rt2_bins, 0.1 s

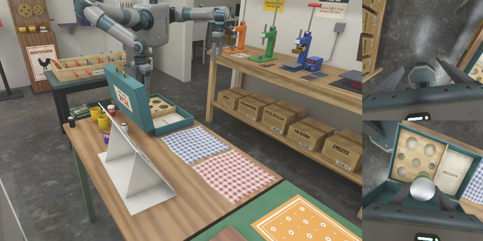R 332 -609 973, 0 2 -100, 94 -33 0, 75. L 595 -90 1092, 0 0 -100, 0 -100 0, 128. Base. Camera 1106 -1729 1526, -37 79 -48, 90 43 2

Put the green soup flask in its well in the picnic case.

0 128 128 118 128 128 128 126 128 128 128 128 128 128 0 128 128 128
